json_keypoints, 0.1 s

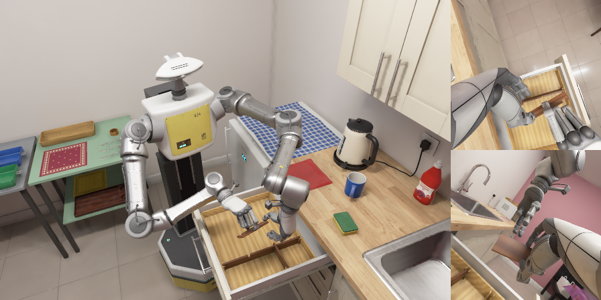R 636 -13 1015, 61 6 -79, 79 8 61, 21, tips 15 24 122, 17 75 123, 7 48 68, -11 47 60. L 683 26 1056, -71 -14 -69, -69 -2 72, 39, tips 14 -23 134, 25 -78 135, 7 -78 135, -11 -44 71. Base. Camera 1227 -428 1955, -69 38 -61, 52 85 -6
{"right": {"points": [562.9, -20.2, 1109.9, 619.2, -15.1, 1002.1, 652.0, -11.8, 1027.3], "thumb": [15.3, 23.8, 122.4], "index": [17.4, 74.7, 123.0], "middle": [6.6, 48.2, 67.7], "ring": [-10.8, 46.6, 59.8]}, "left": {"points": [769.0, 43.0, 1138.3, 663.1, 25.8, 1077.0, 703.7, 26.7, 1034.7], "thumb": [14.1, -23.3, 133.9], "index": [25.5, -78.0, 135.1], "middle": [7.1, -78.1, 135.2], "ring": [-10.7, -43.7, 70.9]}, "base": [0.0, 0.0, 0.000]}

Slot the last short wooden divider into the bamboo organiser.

{"right": {"points": [563.5, -19.2, 1109.9, 625.9, -13.5, 1006.7, 646.5, -11.5, 1022.6], "thumb": [15.3, 33.8, 119.5], "index": [18.1, 67.7, 120.8], "middle": [6.6, 48.3, 68.1], "ring": [-10.8, 46.4, 60.0]}, "left": {"points": [769.0, 43.3, 1138.5, 663.0, 26.1, 1077.3, 703.7, 27.0, 1034.8], "thumb": [14.3, -22.5, 134.2], "index": [25.4, -78.2, 134.9], "middle": [7.1, -78.2, 135.1], "ring": [-10.7, -43.7, 71.0]}}
